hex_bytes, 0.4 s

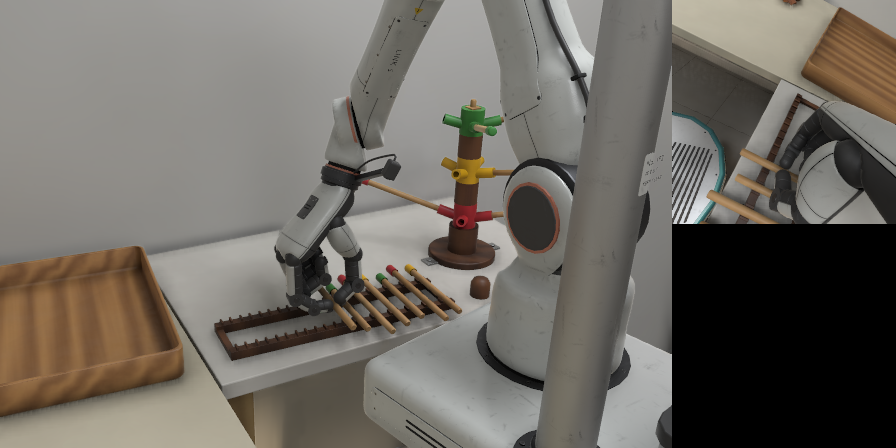R 7 585 1004, 30 95 -7, -88 25 -40, 0, tips 24 53 155, 26 78 157, 9 62 94, -14 58 85, -31 58 76. Base. Camera 617, 1 40 92, 100 -2 0

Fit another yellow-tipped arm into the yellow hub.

6D165469F82079A773FF380081A7F180A7E67F280180B7DF7F48077E87FA80B7EB800800800
